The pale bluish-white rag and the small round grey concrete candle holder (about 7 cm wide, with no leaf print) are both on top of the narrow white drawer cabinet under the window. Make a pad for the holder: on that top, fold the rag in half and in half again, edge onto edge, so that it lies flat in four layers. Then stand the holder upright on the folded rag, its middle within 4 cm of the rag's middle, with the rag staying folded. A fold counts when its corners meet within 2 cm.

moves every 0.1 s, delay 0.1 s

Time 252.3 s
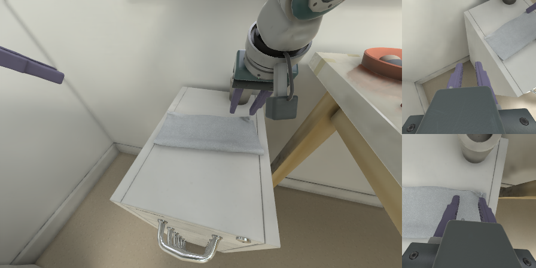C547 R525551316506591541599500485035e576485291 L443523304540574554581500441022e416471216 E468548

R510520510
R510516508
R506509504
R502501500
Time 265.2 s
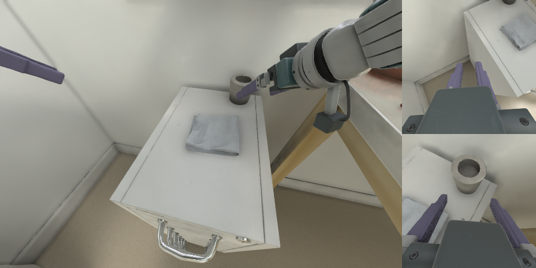C547 R535546327486570570598500520080e590473286 L443523304540574554581500441022e416472217 E468548

hold
hold
R497507509
R495513518
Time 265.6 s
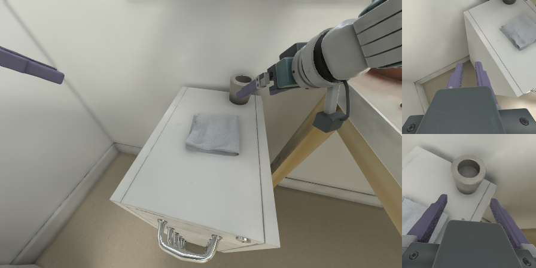C547 R535546327486570570598500520080e590472286 L443523304540574554581500441022e416472217 E468548

R493516523500499500500
R493517524
R493515524
R493511524
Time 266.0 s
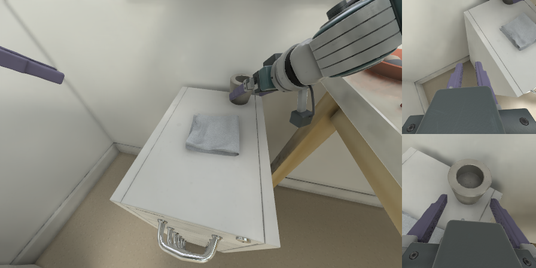C547 R533552335486570570598500520080e585475290 L443523304540574554581500441022e416472217 E468548

R494507522
R496505521e489499506
R496503519e488500506
R496502517e490499505
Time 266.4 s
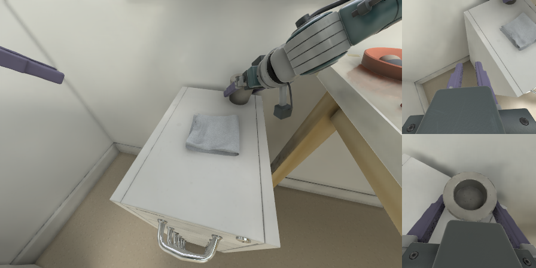C548 R530555346485570569598500521080e579476292 L443523304540574554581500441022e416471217 E468548

R498501510
R500501504
hold
R500500500500500500460
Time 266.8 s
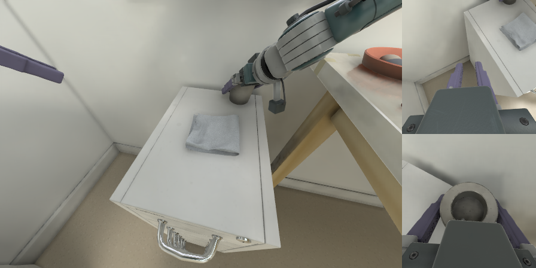C547 R530556350485570569598500520080e577476294 L443523304540574554581500441022e416471217 E468548

R500500500500500500460
R500500500500500500460
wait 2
R500500500500500500460
R500500500500500500490
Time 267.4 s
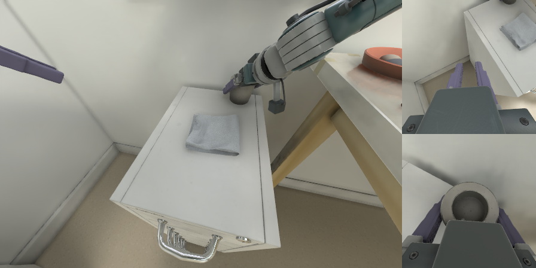C547 R530556350485570569598500520071e577476294 L443523304540574554581500441022e416471217 E468548

R500500500500500500490
R500500500500500500490
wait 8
R500500499
hold
hold
R499488495
R497477490
R491473483
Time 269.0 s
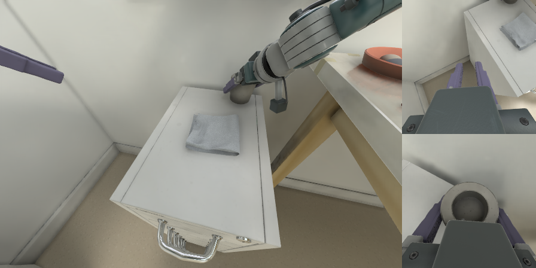C548 R529553348485571569598500521071e578475294 L443523304540574554581500441022e416471217 E468548

R485476476
R478485469
R474494466e482504507
R472500464e475507509
